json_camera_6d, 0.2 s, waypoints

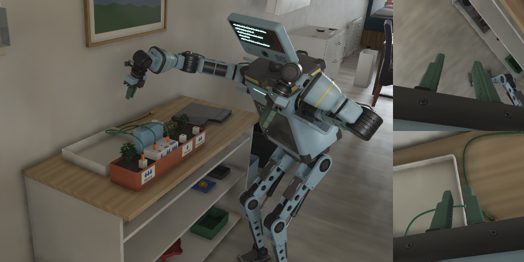R -327 -172 2024, -37 76 54, 50 -33 80, 18. L 250 -35 1535, -42 84 34, -8 -41 91, 43. Base. Camera 905, 5 -92 -40
{"right": {"position": [-0.327, -0.172, 2.024], "rotation": [-0.784, -0.566, 0.257, 0.499, -0.326, 0.803], "gripper": 0.018}, "left": {"position": [0.250, -0.035, 1.535], "rotation": [-0.904, -0.352, -0.244, -0.084, -0.412, 0.907], "gripper": 0.043}, "base": [0.000, 0.000, 0.000]}

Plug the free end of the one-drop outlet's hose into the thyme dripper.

{"right": {"position": [-0.350, -0.143, 2.068], "rotation": [-0.764, -0.563, 0.316, 0.550, -0.312, 0.774], "gripper": 0.018}, "left": {"position": [0.250, -0.035, 1.534], "rotation": [-0.903, -0.352, -0.244, -0.084, -0.412, 0.907], "gripper": 0.043}, "base": [0.000, 0.000, 0.000]}
